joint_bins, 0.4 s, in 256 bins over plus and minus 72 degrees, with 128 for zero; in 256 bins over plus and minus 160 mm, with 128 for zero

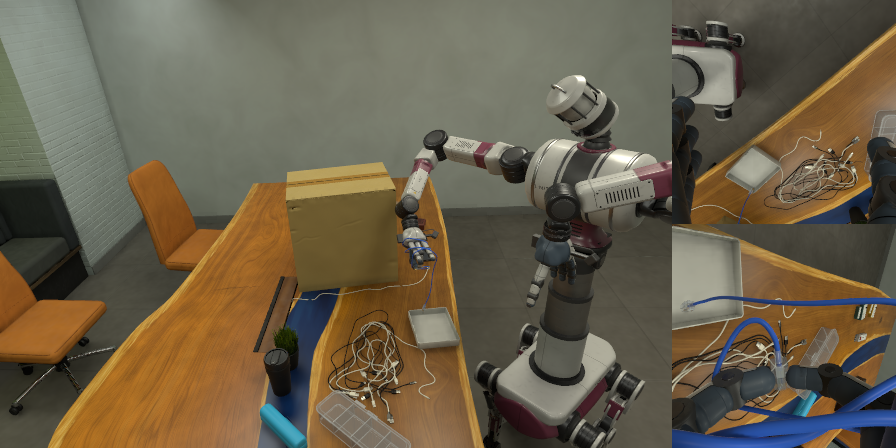R joints 59 96 91 115 131 32 103, 408 -365 1026, 40 61 -68, 30 62 73, 7, tips 0 -15 129, 23 97 134, 0 9 131, -23 96 135. L joints 133 25 53 102 127 70 58, 480 120 1222, 0 0 -100, 100 0 0, 126, tips 0 76 145, 23 -74 147, 0 -74 147, -23 -74 147. Torso joints 352. Camera 1423 537 1915, -53 -71 -46, -77 63 -8

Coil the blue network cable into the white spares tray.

125 120 114 120 143 116 104 0 128 128 128 128 128 128 128 128 128 128 128 128 128 128 128 128 128 128 128 255 128 128 128 128 128 128 128 128 128 128 128 128 128
